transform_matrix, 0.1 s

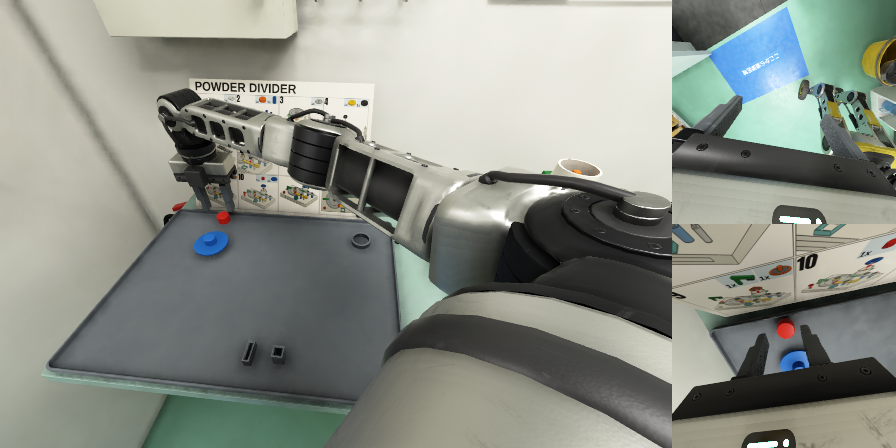R 618 -228 50, 0 0 -100, -79 -62 0, 46. L 215 440 197, 0 0 -100, 0 -100 0, 110. Base. Head -47 42. Camera 97 -61 420, 51 -55 -67, -73 -68 0
right matrix: 0.617 -0.787 0.001 0.618 -0.787 -0.617 0.001 -0.228 0.000 -0.002 -1.000 0.050; gripper: 0.046
left matrix: 1.000 0.000 0.001 0.215 0.000 -1.000 0.002 0.440 0.001 -0.002 -1.000 0.197; gripper: 0.110
base: 0.000 0.000 0.000
head: -0.823 0.732

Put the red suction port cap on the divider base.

right matrix: 0.617 -0.787 0.000 0.615 -0.787 -0.617 0.001 -0.228 -0.001 -0.001 -1.000 0.037
